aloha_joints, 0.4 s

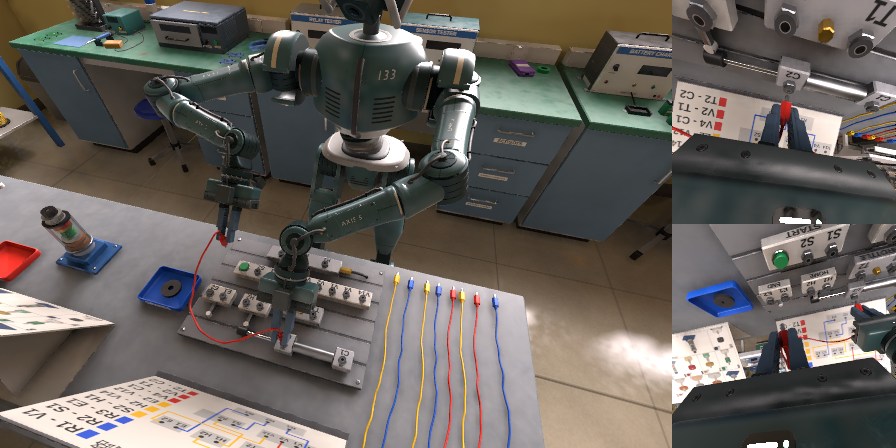R joints 77 60 -86 129 37 -75 76, 488 -214 163, 70 0 -71, 0 100 -1, 13. L joints 86 2 -107 64 53 -59 80, 641 -27 84, 63 -1 -77, 0 100 -1, 12. Torso joints 386. Base. Camera 860 143 710, -65 -17 -74, -27 96 1
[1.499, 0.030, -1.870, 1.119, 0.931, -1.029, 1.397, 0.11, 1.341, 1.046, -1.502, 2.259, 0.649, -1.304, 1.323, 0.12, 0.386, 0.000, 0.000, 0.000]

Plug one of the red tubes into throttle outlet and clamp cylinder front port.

[1.486, 0.022, -1.895, 1.104, 0.919, -1.004, 1.418, 0.00, 1.342, 1.045, -1.502, 2.258, 0.651, -1.304, 1.322, 0.00, 0.385, 0.000, 0.000, 0.000]
